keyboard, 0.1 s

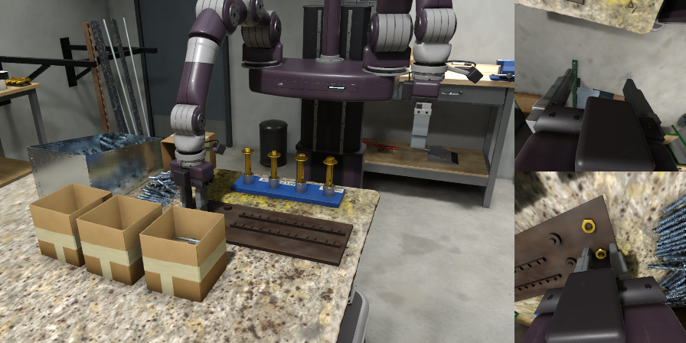R -159 485 908, -1 100 -1, -85 0 52, 34. L 346 294 873, 0 100 0, 37 0 93, 94. Base. Camera 509, -1 39 92, 100 2 0

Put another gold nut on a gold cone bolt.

R> x20
